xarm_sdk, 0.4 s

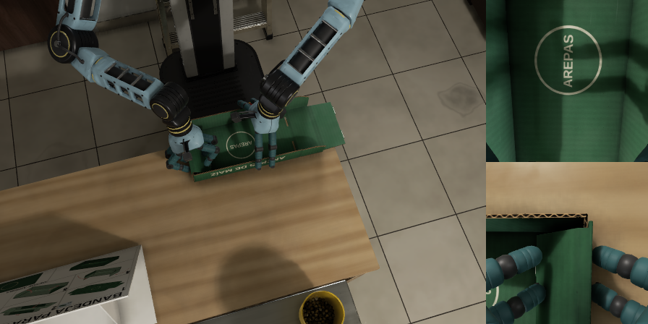R 556 -150 29, 41 12 -91, 1 -99 -13, 36, tips 19 -26 111, 19 26 110, -19 27 111, -19 -26 110. L 521 13 47, 1 -25 -97, -100 2 -2, 112, tips 18 94 113, 19 -94 113, -19 -94 113, -19 96 111. Base. Camera 997 -147 1165, -34 9 -93, 26 96 0
right.set_servo_cartesian([555.6, -149.8, 29.4, -171.7, -23.9, -3.0])
right.set_gripper_position(276)
right.move_thumb(18.6, -26.3, 111.0)
right.move_index(18.6, 26.2, 110.5)
right.move_middle(-18.6, 26.5, 110.8)
right.move_ring(-18.6, -26.2, 110.5)
left.set_servo_cartesian([520.8, 13.4, 47.0, -179.1, -14.5, -91.2])
left.set_gripper_position(850)
left.move_thumb(18.2, 94.4, 112.8)
left.move_index(18.6, -94.4, 112.8)
left.move_middle(-18.6, -94.3, 112.8)
left.move_ring(-18.6, 96.1, 111.1)
base.move(0.0, 0.0, 0.0)

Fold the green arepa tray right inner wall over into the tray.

right.set_servo_cartesian([559.1, -154.3, 21.0, -192.5, -26.0, -0.6])
right.set_gripper_position(273)
right.move_thumb(18.6, -26.4, 110.2)
right.move_index(18.6, 26.6, 110.5)
right.move_middle(-18.6, 25.8, 110.7)
right.move_ring(-18.6, -27.4, 110.6)
left.set_servo_cartesian([520.6, 13.5, 40.0, -179.8, -15.1, -91.1])
left.move_thumb(18.2, 94.4, 112.7)
left.move_middle(-18.6, -89.5, 117.3)
left.move_ring(-18.6, 89.5, 117.7)
base.move(0.1, -0.1, 0.0)
